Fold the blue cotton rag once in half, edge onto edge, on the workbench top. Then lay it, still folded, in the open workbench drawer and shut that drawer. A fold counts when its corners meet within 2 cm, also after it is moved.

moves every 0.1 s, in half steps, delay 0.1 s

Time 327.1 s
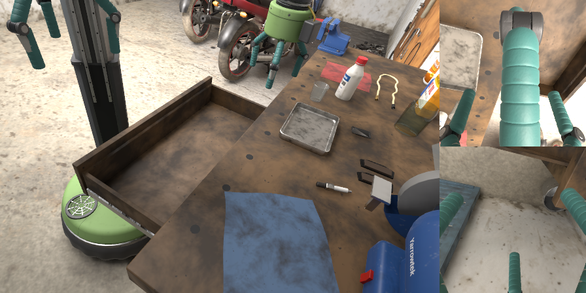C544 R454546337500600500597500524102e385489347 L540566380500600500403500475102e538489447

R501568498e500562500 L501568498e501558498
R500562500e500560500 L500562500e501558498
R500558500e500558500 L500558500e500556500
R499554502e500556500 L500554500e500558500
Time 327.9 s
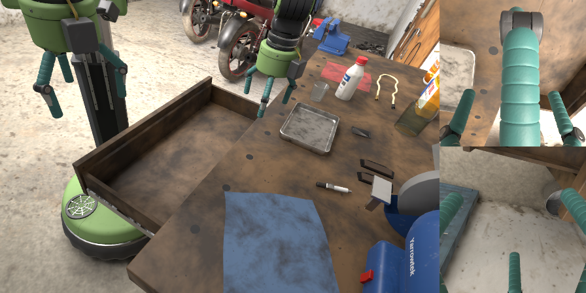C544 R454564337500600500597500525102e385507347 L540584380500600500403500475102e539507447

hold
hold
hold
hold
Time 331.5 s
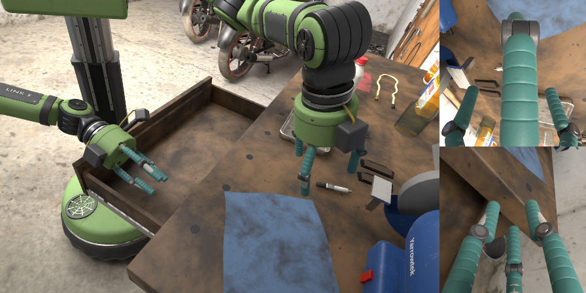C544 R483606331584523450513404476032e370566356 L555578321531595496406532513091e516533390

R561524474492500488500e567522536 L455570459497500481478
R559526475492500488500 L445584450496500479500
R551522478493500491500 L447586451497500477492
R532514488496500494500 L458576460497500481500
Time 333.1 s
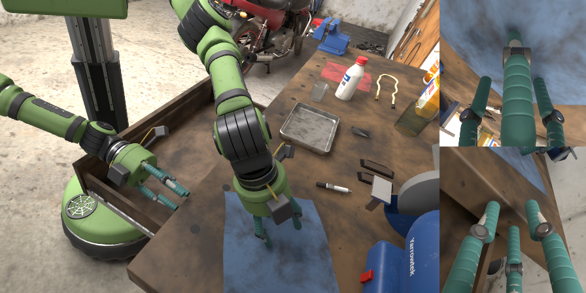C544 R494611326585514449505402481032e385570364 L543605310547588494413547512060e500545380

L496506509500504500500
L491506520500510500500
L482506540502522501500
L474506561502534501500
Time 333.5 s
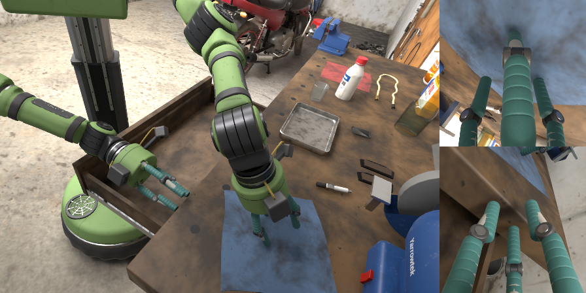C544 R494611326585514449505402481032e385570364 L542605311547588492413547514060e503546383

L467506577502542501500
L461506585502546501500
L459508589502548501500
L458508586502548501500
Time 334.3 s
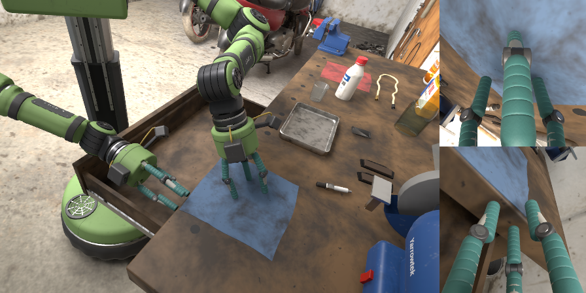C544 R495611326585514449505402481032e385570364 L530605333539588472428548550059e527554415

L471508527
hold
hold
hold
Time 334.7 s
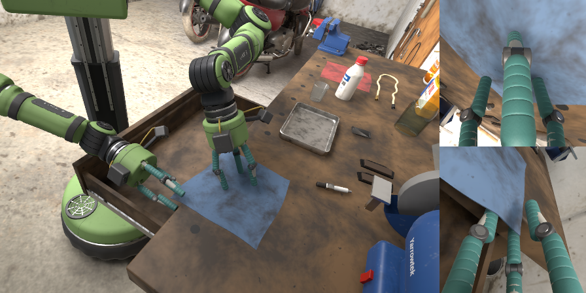C544 R494611326585514449505402481032e385570364 L526605337538588471429548552060e529554419

hold
R503500499500500500490
R503498499500500500477 L501506503
L501494503
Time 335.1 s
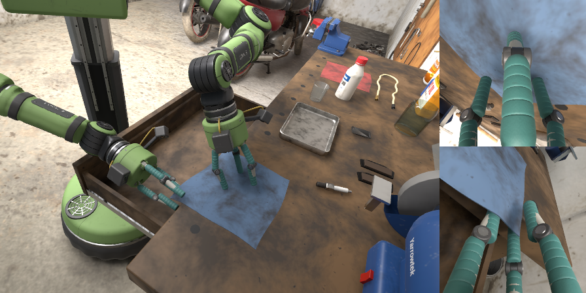C544 R495611326585514449505402481020e385570364 L526605337538588471429547552059e529554419

R503496499500500500490 L501482498502502501494
L508472471505502504500
R500496500 L515468435508502508487
R498496499 L523478403510500511500
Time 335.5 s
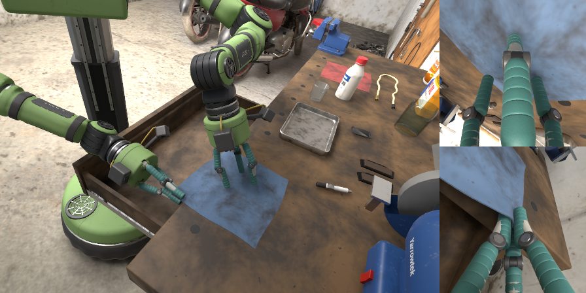C544 R495611326585514449505402481004e385570364 L527603336536589472429546553051e529553419

R499496497 L526490385511500514493
L526498385511500514500
L525502391510500513500
L520506408508502512500
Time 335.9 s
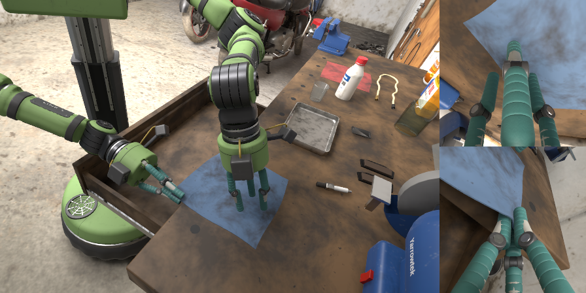C544 R495610326585514449505402481004e385570363 L531601318530593479426536556038e521551402

L518516427507502509500
L514524452
L510532472502500501497
L507528488
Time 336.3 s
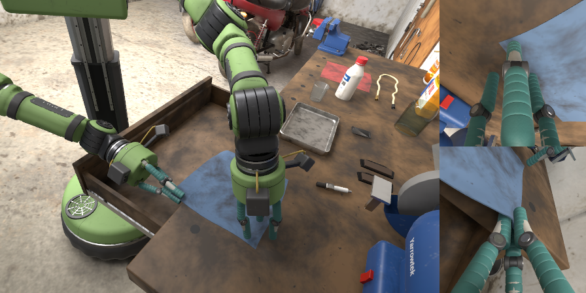C544 R495610326585514449505402481004e385570363 L534604307524595482424530558038e508546386

L506520496
hold
L502506501
hold
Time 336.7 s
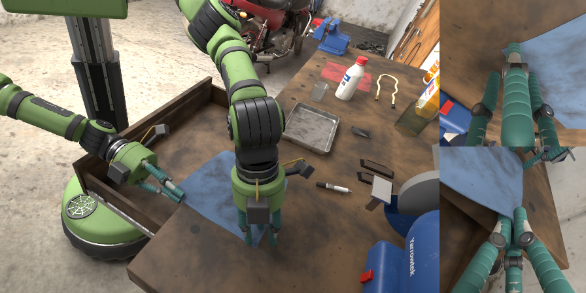C544 R495610326585514449505402481004e385570363 L534606306525595482424530558035e505545384

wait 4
L502508501
L502508501500500500493
L499510502
L499510502500500500486
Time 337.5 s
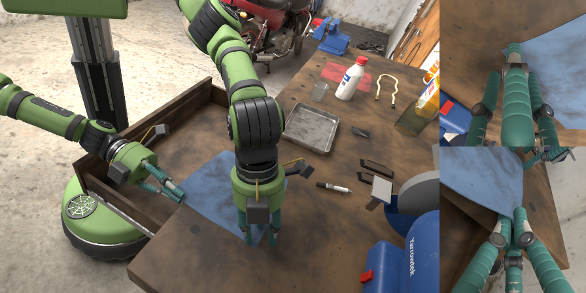C544 R495610326585514449505402481004e385570363 L534606306525595482424531558035e505545384

L498508504
L500508504503498499494
L499508506
L499508506502500501494
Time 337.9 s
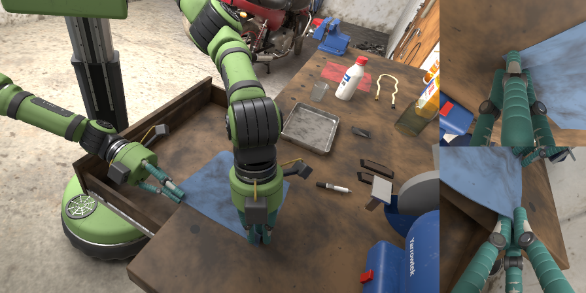C544 R495610326585514449505402481004e385570363 L534607306524595482424530558015e506546385

L498508506500500500500
L498506506500500500495
L498508506
L498508506
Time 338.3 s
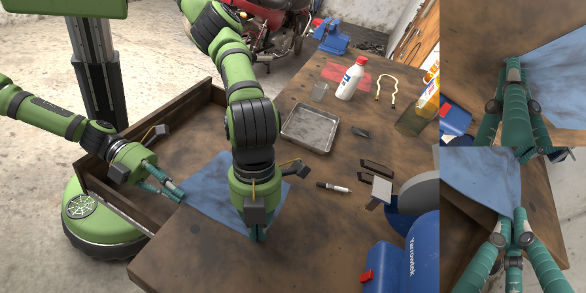C544 R495610326585514449505402481004e385570363 L533607306524595482424530558005e506547385

hold
L498506504
hold
hold
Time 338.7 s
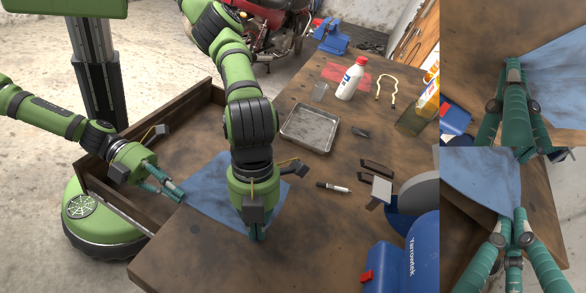C544 R495610326585514449505402481004e385570363 L533607307525595482424531558004e507547386

hold
R502488496500498500500 L501494498499498502500
R504472491 L503478493497498503500
R508442482503494499500 L508448482492498503500
R511416474503492499500 L510416472489498504500
R514394469503492497500 L510394467488500503500
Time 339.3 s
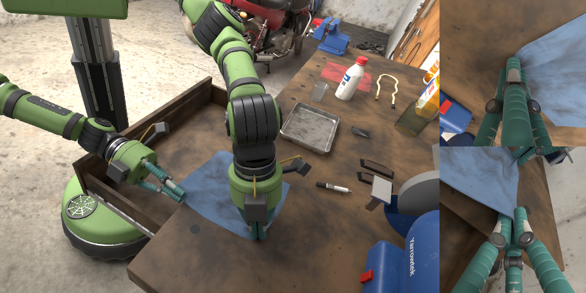C544 R495607325586514450505402481004e384568361 L533604306524595481424531557004e507546386

R514382469503494497500 L511382465486500503500
R516376472506498496500 L513378466487500499500
R517374475506502496500 L515376470487500494500
R518378478509506495500 L516378474489502491500
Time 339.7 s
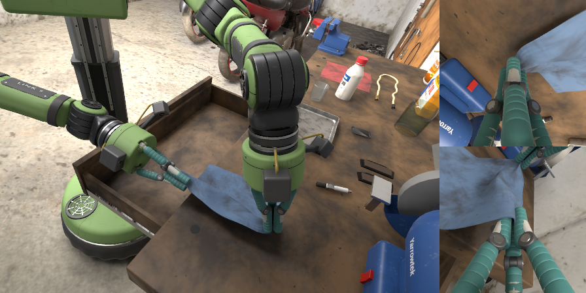C544 R497589320587514453504402479004e382557353 L535587300522594474423534554004e508538384

R517384481509508495500e518398469 L514386478488502488500
R515406487509508495500 L512408483490502489500
R510432491506508496500 L509434489491502492500
R505464493 L505462493
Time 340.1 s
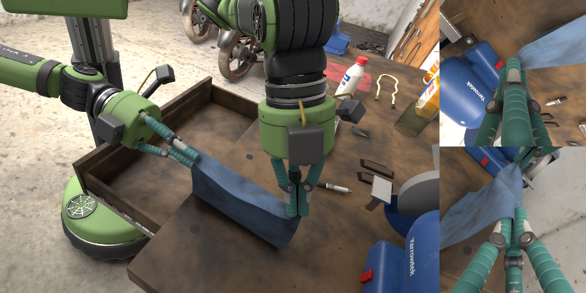C544 R500570317586514451501403474004e384542348 L537568297527591468425541553004e509530382

hold
hold
hold
hold
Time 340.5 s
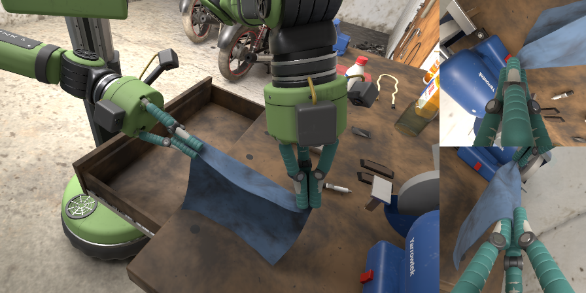C544 R501565316585514449499404473004e385538347 L538563296529589465427544552004e509528383

hold
hold
R500500500502500501500
hold
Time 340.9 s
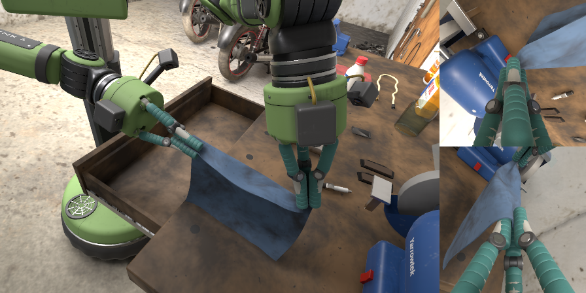C544 R501565316585514449499404473004e385538347 L538563296529589465427544552004e509528383

L502502501
R504510506503500499500 L505510504502500501500
R508522512503500497500 L509524510505500504500
R517546527504502495500 L517546527508500508500
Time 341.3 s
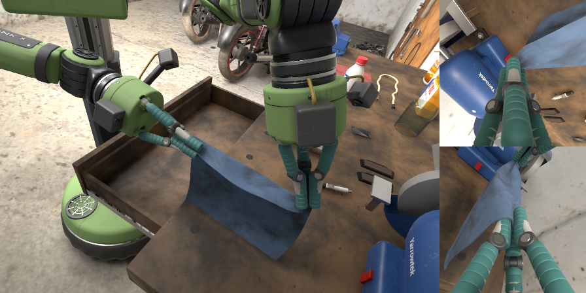C544 R501565316585514449499404472004e385537347 L538563296529589465427544552004e509528383

R526566542503502497500 L527566542511500509500
R537580560 L537580560511500509500
R544584574503500499500 L545586572509500508500
R548586580 L548586580e562554573
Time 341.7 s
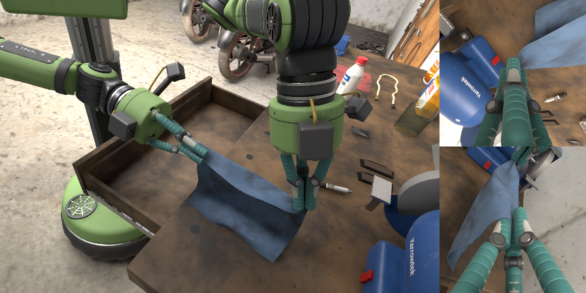C544 R504574322585514449498405470004e389545351 L541572301525592470425538554004e512533385

R549586582 L549584582503500503500
R547584582 L547582582
R543578576 L543580576
R535564561 L537566560
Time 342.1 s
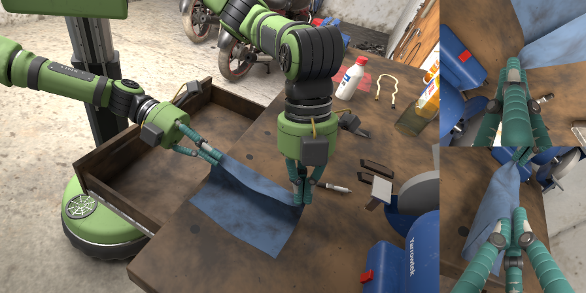C544 R512588334585514449497405469004e398556360 L549586314523593472424535555004e521541398

R525548543 L525548543
R513528525 L513528525
hold
hold
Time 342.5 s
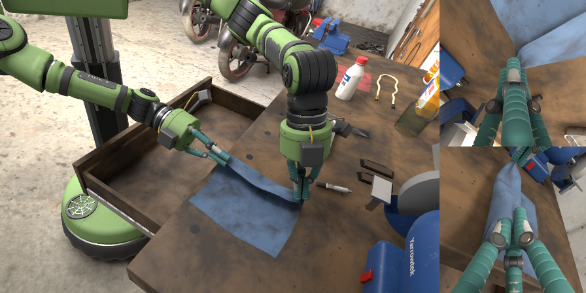C544 R517597343585514449497405469004e404561369 L554595322522593472424534555004e526546406

L500500500
hold
hold
R495502491497500501500 L494502489500502500500
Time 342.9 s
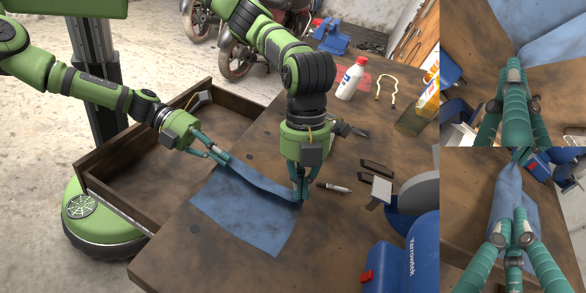C544 R517597343585514449497405469004e404562369 L554596323523593473424534555004e526546407

R485506478 L483504475501504498500
R469512456494500504500 L466512448501506498500
R456522435489498506500 L449520426502508496500
R447532422483500510500 L440532413500508496500
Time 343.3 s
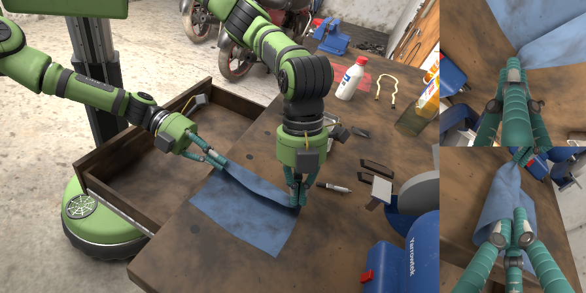C544 R515598340585514449499404471004e403562368 L551597318522594472425534557004e524546403

R446542420479502513500 L438540412497506492500
R454540434479506513500 L450540430495504491500
R467532455484506513500 L464532452492502492500
R482520477 L481518474
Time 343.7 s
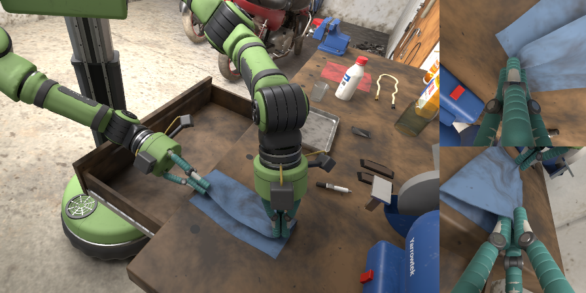C544 R506604327584514447504402482004e398562365 L542603305525592471428538559004e513546391

hold
hold
hold
R500500500 L500502500
hold
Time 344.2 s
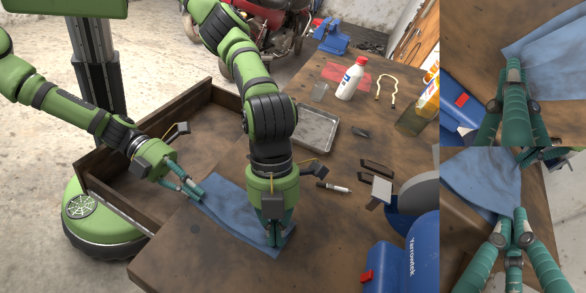C544 R505606325582514445507401485004e398563365 L540604303526591469429540558004e510547389

R499498502498500499510
R499496502 L500500500
R491496505
R482496512
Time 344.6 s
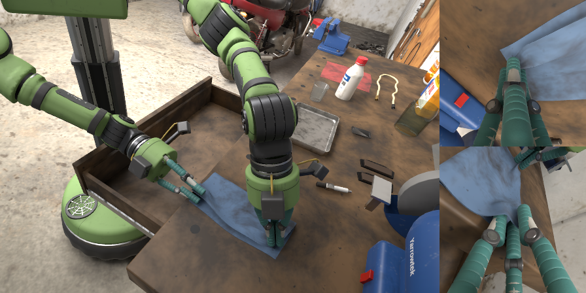C544 R505606326582514445507401485014e398563365 L541604303526591469429540558004e510547389

R464494523500500500510 L499500497500500500510
R442488538 L497500497
R433484543500500500506 L494498493500500500520
R440482537 L493492491
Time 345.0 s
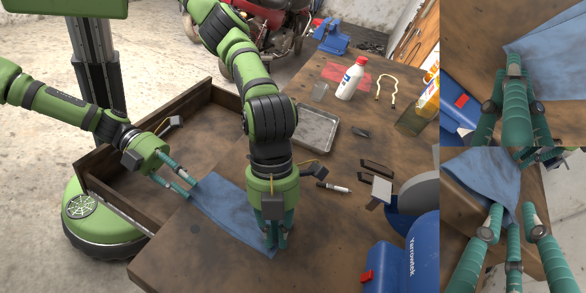C544 R499605330582514445507401485027e392563362 L540605303526592469429540558017e510547388

R460486526 L492486492500500500506
R480492515 L492480499501498498500
L488470508501492498505
L480454515501486498500
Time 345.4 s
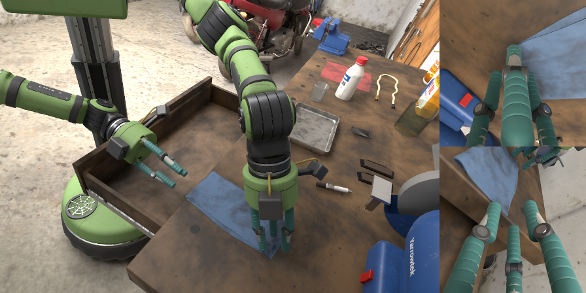C544 R492603334582514445507401485029e384562357 L539602302526592469429540558033e509546387

L476448520503484499500
L477452518503486499500
L485466513
hold
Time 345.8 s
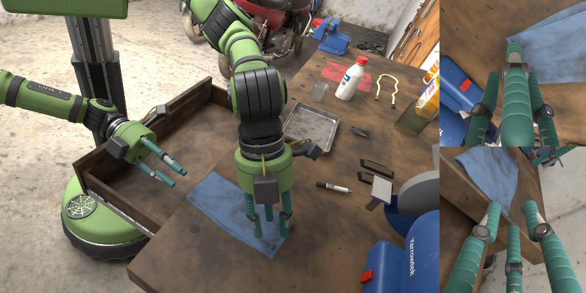C544 R492603334582514445507401485029e384562357 L536595305529591472425540552036e512546390

L497492501500498500503
hold
hold
hold
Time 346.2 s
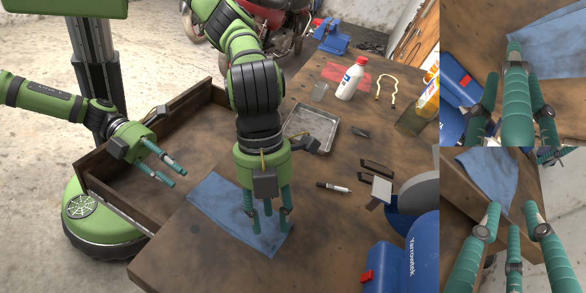C544 R492603334582514445507401485029e384562357 L535593305530591473424540551039e513546390

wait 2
R492496494512502498503 L489504510
R481490489525504498509 L475506522503500499500
R462480477548508495500 L451510547503498499500
R447470471569510493507 L430512566503498497497e532528547
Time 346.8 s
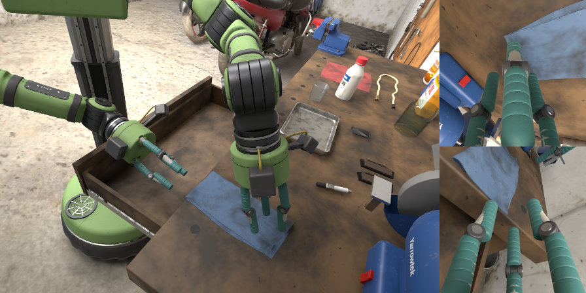C544 R491602333582516445506402480039e382562356 L534593306530591473424540551039e514546391

R435462463585510491500 L412514582503496497500
R429456463594512490507 L404516589506496496500
R427456462596512489500 L408520586506496496500
R426456464599512488506 L417526575506498496500
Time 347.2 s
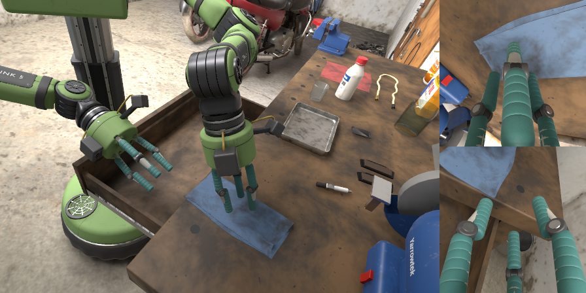C544 R482597328580535451500418442054e371553349 L521595317532591475424541551036e518551399

R427456462601512489500 L440534557505498498500
R428456464600512491507 L460544537
R434456467594512490500 L478544521
R441460470585512491500 L490540509
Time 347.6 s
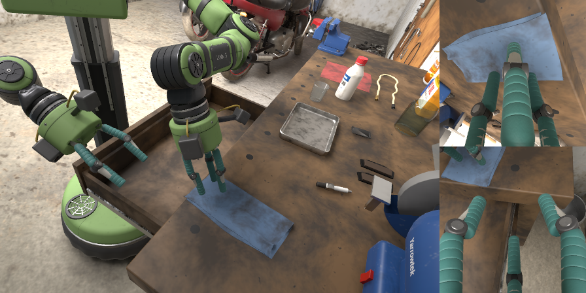C544 R470591323580552470492461408067e359536343 L510600327534591477424541551036e519556404

R444460467578512490506e544324508 L494532504
R442458462576512491500e563338521
R441456459575512493500e548388521
R446462468565510496503e520442513
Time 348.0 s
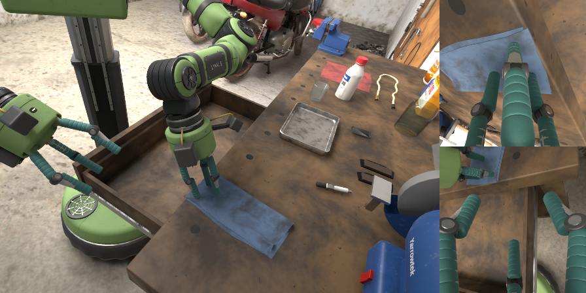C544 R461584318582557491485506401073e362510343 L509605329534591478424541551036e518558405

R459476480551506498500e500482504
R474488491532504501500e494498499
Re496502498
R498500499506500501500
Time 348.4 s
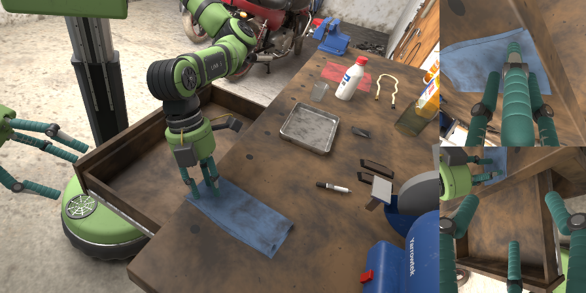C544 R453579313583556505481536409076e364502344 L509605329534591478424541551036e518558405

hold
hold
hold
L500504500
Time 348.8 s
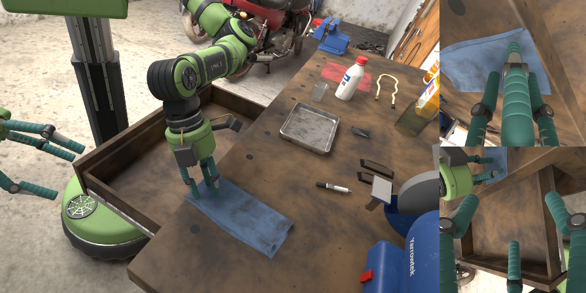C544 R453579313583556506481538410076e364503344 L509605329534591478424541551036e518558405

L500506500
L500508500500500500493
L499508502
L498508504500500500490
L497508503
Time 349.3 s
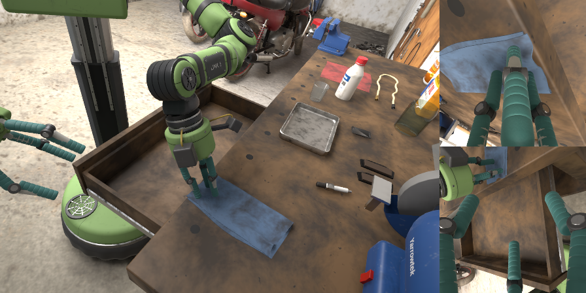C544 R453579313583556506481538410076e364503344 L508606329534591477424541551028e518558405

L497506503500500500493
R500500500 L497508503
L497506503502500501495
L496508505
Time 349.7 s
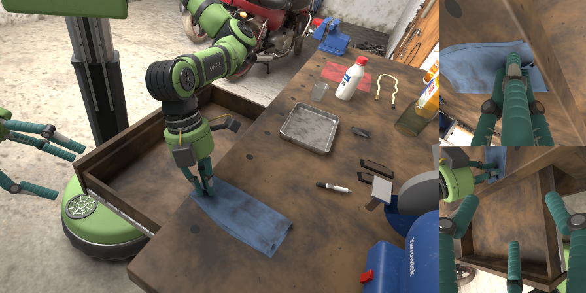C544 R453579313583556506481538410076e364503344 L508606329534591477424541551014e518559405

L497506503500500500495
L497508503500500500500
L497508503
L497506503
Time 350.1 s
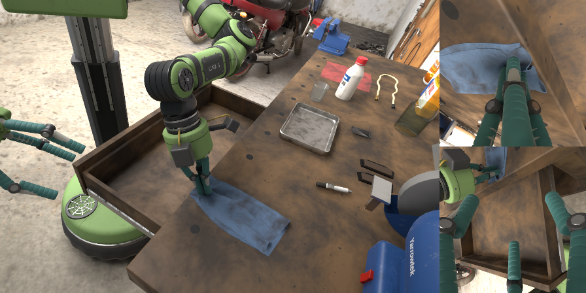C544 R453579314583556506481538410076e364503344 L507607329534591477424541551004e518559405

hold
hold
hold
L499496502
L501486503
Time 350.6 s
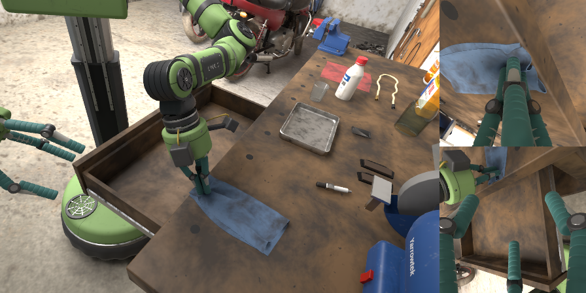C544 R453579314583556506481538410076e364503344 L507607330534591477424541551004e518559405

L504466502503500503500
L507448503
L506444502501498503500
L505456504
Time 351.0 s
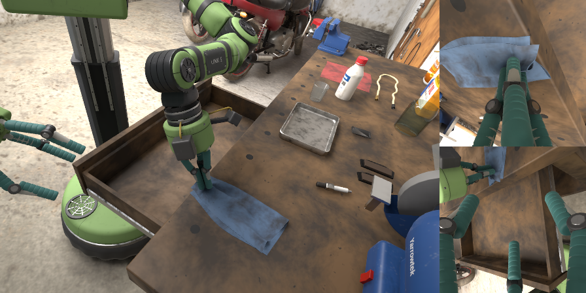C544 R453579313583556506481538410076e364503344 L507601330533592478424539551004e519558405

L504474502
L502488501
hold
hold
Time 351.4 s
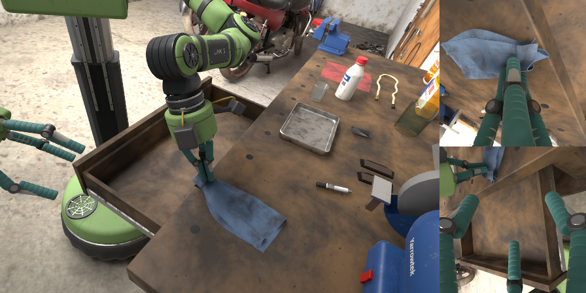C544 R453579313583556506481538410076e364503344 L508597331533592479423539551004e520556405

hold
hold
L502484501502500501500
L504464502
L508428506501498503500
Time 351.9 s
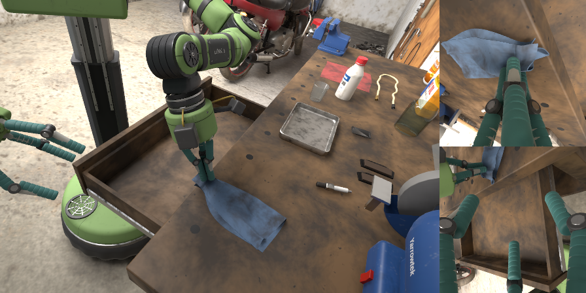C544 R453579313583556506481538410076e364503344 L508596331533592479423539551004e520556404

L511398514503496503500e521448492
L512376527502496505500e534422497
L508366541504496506500e543400506
L508368558504496506500e548392521
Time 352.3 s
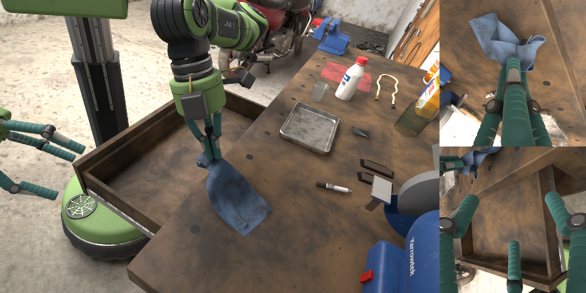C544 R453579313583556506481538410076e364503344 L510580333531593480422537550004e523549403

L503382573504496506500e548394536
L493428591506496507500e545412552
L484486602508496508500e544434569
L481554590508498508500e535472570
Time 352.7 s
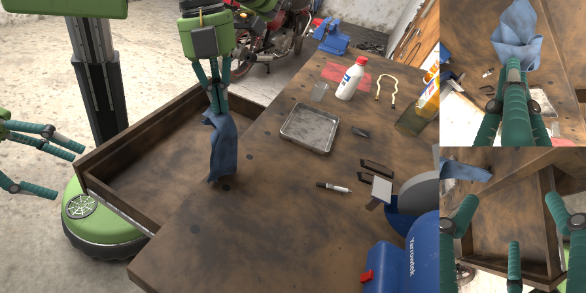C544 R453579313583556506481538410076e364503344 L510563344529594482420534549004e530532408

L482602566507498509500e522504555
L488632538
L492644518504500506500
L488646512502500505500
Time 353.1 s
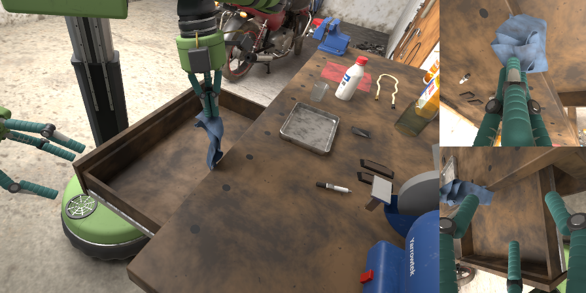C544 R453579314583556506481538410076e364503344 L507578355525596486418529549004e535530418

L482644516502500505500
L468640528
L457634538501500503500
L444626548501500503500
